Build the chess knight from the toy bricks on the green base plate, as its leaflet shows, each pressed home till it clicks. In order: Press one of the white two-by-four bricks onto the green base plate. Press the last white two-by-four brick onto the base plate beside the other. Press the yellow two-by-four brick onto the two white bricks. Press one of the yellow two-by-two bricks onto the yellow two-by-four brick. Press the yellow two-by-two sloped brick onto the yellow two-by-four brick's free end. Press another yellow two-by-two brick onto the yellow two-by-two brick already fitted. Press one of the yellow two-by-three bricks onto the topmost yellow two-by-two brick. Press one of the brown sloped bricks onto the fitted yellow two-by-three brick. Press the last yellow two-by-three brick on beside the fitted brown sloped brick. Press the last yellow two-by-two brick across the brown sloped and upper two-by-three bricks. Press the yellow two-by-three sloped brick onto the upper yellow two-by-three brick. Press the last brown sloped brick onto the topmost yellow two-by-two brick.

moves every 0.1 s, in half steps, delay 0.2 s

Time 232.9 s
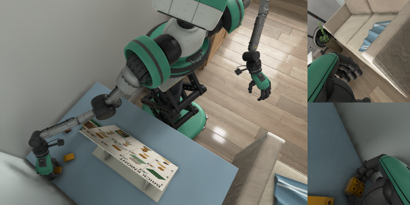C563 R364761292500600500508500400026t515527624i524569625m506568625r490540563l479539556e433702350 L628741383510599486444517581045t515483624i521423625m504422625r488422622l473420609e626652480

R499468503r500500497l500500498
R504460516496504500500e516518510
R510458533493508499500r500501497l500501498
R517460552491510500500
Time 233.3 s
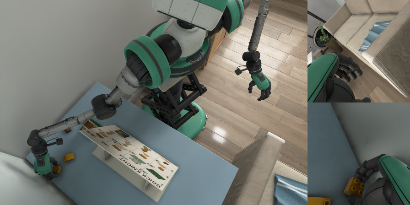C563 R364755293500600499507499400026t515528624i523569625m507568625r490540560l479539554e435703351 L628741383510599486444517581045t515483624i521423625m504422625r488422622l473420609e626652480

R521462563488512499500
R524472575486514498500t502526490r500501498l500501498
R530482581486516498500
R540482579490518498500
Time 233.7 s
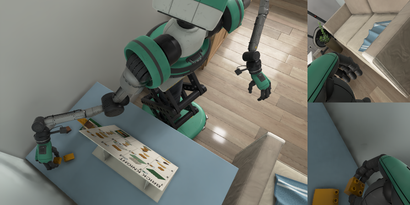C563 R368747305499599490498490401026t515528624i523569625m507568625r490541558l478541552e444712359 L628741383510599486444517581045t515483624i521423625m504422625r488422622l473420609e626652480

R548478572493518499500r500501499l500501500e568532528
R554470562497518499500e570528519
R559466551499520498500
R564460542502524499500
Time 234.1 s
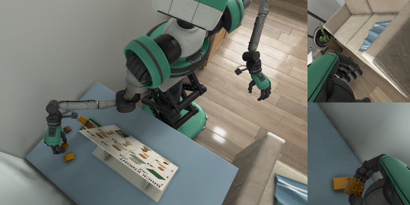C563 R378742320497599484485484402026t515527624i523568625m507568625r490542556l478542551e458719366 L628741383510599486444517581045t515483624i521423625m504422625r488422622l473420609e626652480

R567456536502528499500
R568450528497538499500e589510482
R563450527497544499500e594504446
R551458535504538496500e563498434
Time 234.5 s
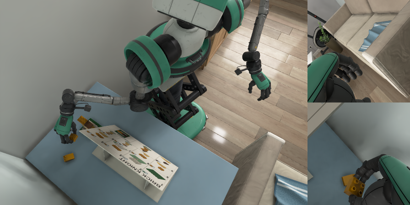C563 R392732328493599485464483408026t515527624i523568625m507568625r490542556l478542551e476722366 L628741383510599486444517581045t515483624i521423625m504422625r488422622l473420609e626652480

R538470544515528490500e524498459
R523480549520518486500e493500495
R512486550520510486500e477502516
R506492544514502488500
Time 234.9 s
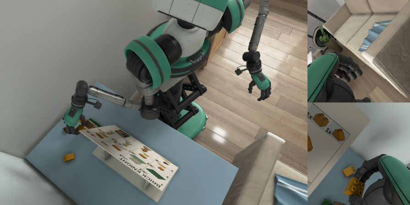C563 R400725337495600494444492417026t515527624i523568625m507568625r490542556l478542551e484722358 L628741383510599486444517581045t515483624i521423625m504422625r488422622l473420609e626652480

R505496531510500493500
R502498517
hold
hold
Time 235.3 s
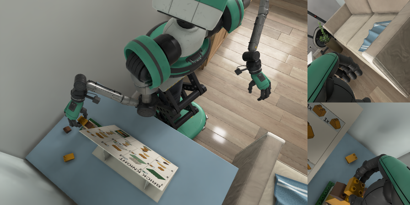C563 R402724344500600501443501418026t515527624i523568625m507568625r490542556l478542551e481722361 L628741383510599486444517581045t515483624i521423625m504422625r488422622l473420609e626652480

hold
R501508502499498503500e512500492
R504516504496496506500e522498482
R504520503e521498480
R503518501t501526491r499501500e513498482
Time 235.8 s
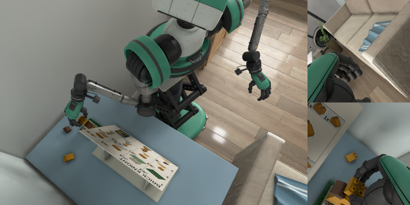C563 R402725345499600501444500417026t515527624i523568625m507568625r490542556l478542551e483722359 L628741383510599486444517581045t515483624i521423625m504422625r488422622l473420609e626652480

R500514500e507498487
R500510500
R500508500e504498491
R500510500e504498485
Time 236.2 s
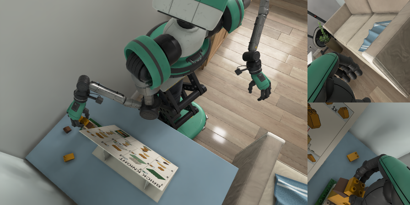C563 R402729345498600500444498417026t515527624i523568625m507568625r490543556l478542551e485722357 L628741383510599486444517581045t515483624i521423625m504422625r488422622l473420609e626652480

R500514500e504498480
R500516500e506498481
R500518500e508498489
R500520500e509498495
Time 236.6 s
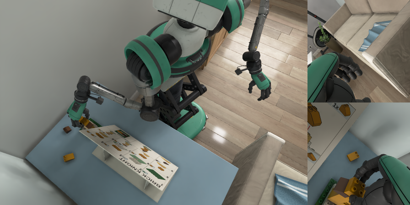C563 R402730345497600499444498417026t515527624i523568625m507568625r489543556l478542551e485721353 L628741383510599486444517581045t515483624i521423625m504422625r488422622l473420609e626652480

hold
Rt503527491m499486495
hold
hold
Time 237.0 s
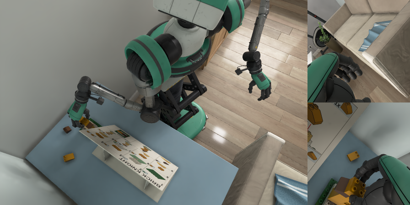C563 R402730345496600499444497417026t515527624i523568625m506568625r489543556l478542551e485721352 L628742383509599486444517581045t515483624i521423625m504422625r488422622l473420609e626652480

R500508500t502514496i499493499m500493498
R500500500500500500500t500501500i500500501m501500500
Rt500499500i500501500m500501500
Rt500499500i500501500m500501500
Rt500499500i500502500m500502500
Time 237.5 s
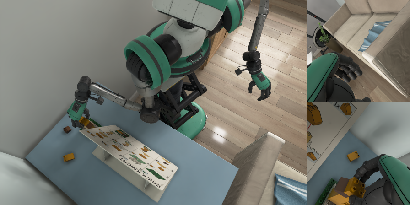C563 R402730345496600499444497417029t515525624i523569625m507569625r489543556l478542551e485721352 L628741383510599486444517581045t515483624i521423625m504422625r488422622l473420609e626652480

R500500500t500498500i500503500m500502500
Rt500491500i500508500m500507500r500498503l501498502
R500496500t500492500i500506500r501497504l500499503
R500476500i500503500r500498507l501498505
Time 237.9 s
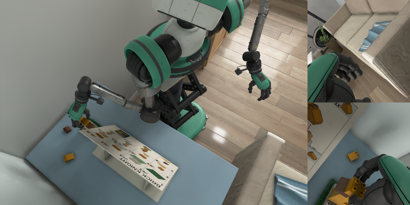C563 R402730345497600499444497417036t515522624i523573625m507572625r489543557l478542552e486721352 L628741383510599486444517581045t515483624i521423625m504422625r488422622l473420609e626652480

R499456494i500501500r500499505l500499503
R495444467r500500504
R489446438500498500500i501500500l500500502
R473486420500490500500r500500502
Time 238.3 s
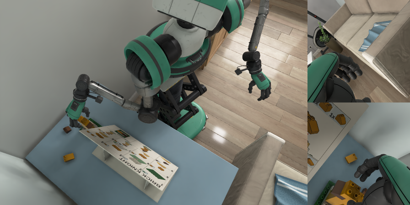C563 R402723342496600499444497417046t514517624i523577625m507577625r490540563l478540556e481721352 L628741383510599486444517581045t515483624i521423625m504422625r488422622l473420609e626652480

R459530415499476498500r500500502
R454550431499452498500l501500502e449494501
R456550448499430498500e428492514
R457546459500418500500e411490545
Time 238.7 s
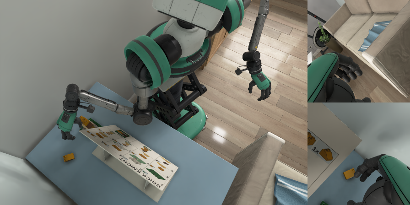C563 R395725326498600500461499408046t515516624i524577625m507577625r490540566l478540558e472720350 L628741383510599486444517581045t515483624i521423625m504422625r488422622l473420609e626652480

R459544463500416500500l500499501e399482580
R458548461499418498500e389464590
R452554457499424498500e384444572
R446562451497452499500e404444528
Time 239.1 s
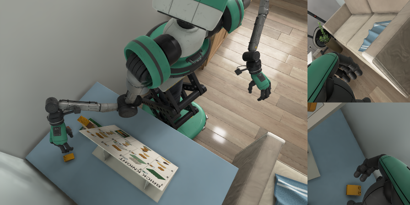C563 R386735317500600501520501402046t515516624i524577625m507577625r490540566l479539560e451716363 L628741383510599486444517581045t515483624i521423625m504422625r488422622l473420609e626652480

R444564447498482501500
R456550453
R470530463496500502500
R486512480
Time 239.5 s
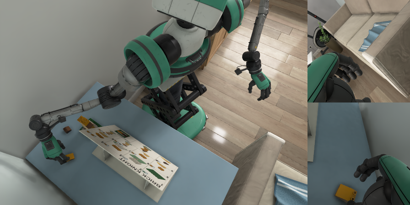C563 R375748307501600501541501409046t515516624i524577625m507577625r490540566l478539560e435705363 L628741383510599486444517581045t515483624i521423625m504422625r488422622l473420609e626652480

hold
R500500500
hold
R500504500
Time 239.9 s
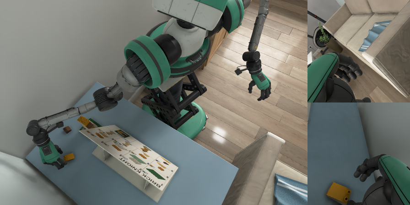C563 R373749304500600500541500409046t515516624i524577625m507577625r490540566l478539560e434704361 L628741383510599486444517581045t515483624i521423625m504422625r488422622l473420609e626652480

R499524507
R497544513t500502500i499497500m500497500
R499552512t500508500i499492500m500492500
R500546504t500511500i500488500m500488500
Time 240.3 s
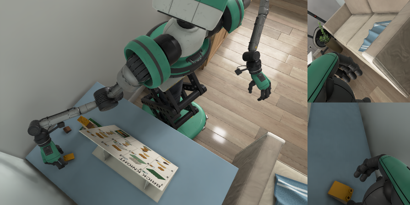C563 R373754305500600500541500409045t515517624i524576625m506577625r490540566l478539560e434705362 L628741383510599486444517581045t515483624i521423625m504422625r488422622l473420609e626652480

R502528499t500511500i500488500m500488500
Rt500509500i500495500m500495500
Rt501504499i499498499m500499499
Rt502516496i499494498m499494497r500500497l501501498
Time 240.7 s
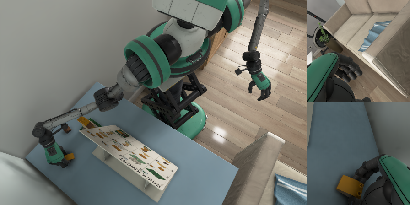C563 R373760306500600500541500409028t514523625i524566626m507566626r490540566l478539560e434705361 L628741383510599486444517581045t515483624i521423625m504422625r488422622l473420609e626652480

Rt503526491i498488496m499488495
Rt503528490i498486495m499487494r500500497l501500497
R500496500t503529490i498484495m499485494r500500497l501500497
R500478500r500500497
R502452504r500500497l500500498
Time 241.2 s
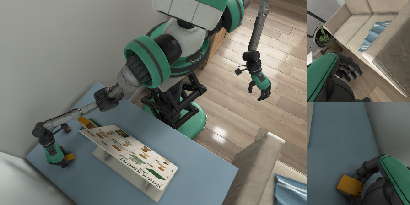C563 R373761306500600500541500409026t515526624i523567625m506567625r490540563l479539557e434705361 L628741383510599486444517581045t515483624i521423625m504422625r488422622l473420609e626652480

R512422519500492500500r500500497l500500498
R526402538500484500500
R539400554500476500500m500486495r500501497l500501498e503502555
R547404566500472500500e492486582
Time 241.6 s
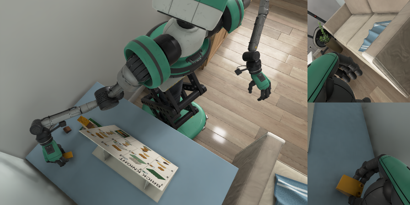C563 R375748308499600499544500410026t515525624i523566625m505566625r490540559l479539554e435706366 L628741383510599486444517581045t515483624i521423625m504422625r488422622l473420609e626652480

R551408570500468500500e483466605
R554412576501464497500r500501499l500501498e481446613
R559426582501462497500e489436615
R565442588501464497500e505434616
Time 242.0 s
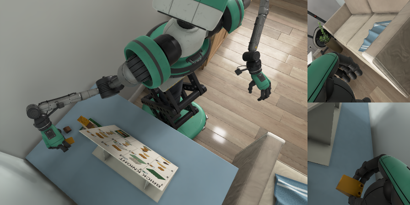C563 R385728322498600499562501422026t515525624i524566625m506566625r490541557l479540552e433700387 L628741383510599486444517581045t515483624i521423625m504422625r488422622l473420609e626652480

R570468595501466497500r499501499e530456599
R574494597499466498500e556496570
R571514596499470498500e574524548
R567526587501476497500e573516546
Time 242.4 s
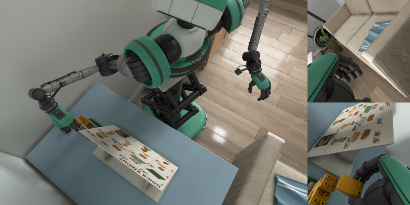C563 R399718342498600500580501440026t515525624i524566625m506566625r490542556l478541551e439692407 L628741383510599486444517581045t515483624i521423625m504422625r488422622l473420609e626652480

R549526565501484497500
R531522545501492497500
R515514521501496497500
hold
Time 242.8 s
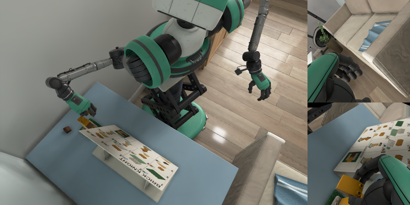C563 R412723357498600498588501453026t515525624i524566625m506566625r490542556l478541551e452694416 L628741383510599486444517581045t515483624i521423625m504422625r488422622l473420609e626652480

hold
Rt502529489r500501500
hold
hold
